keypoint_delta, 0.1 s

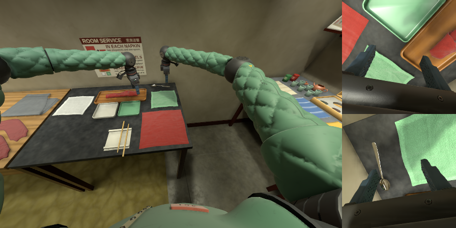R -34 489 889, 0 99 11, 8 11 -99, 76. L -252 479 702, 0 100 1, -55 -1 83, 81. Base. Head -7 46. Camera 1432, 1 72 69, 100 -1 0

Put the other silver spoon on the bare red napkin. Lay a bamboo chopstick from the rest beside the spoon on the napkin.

R489507503504496504500502517 L491503461492499487506499513 B500500500 E500500
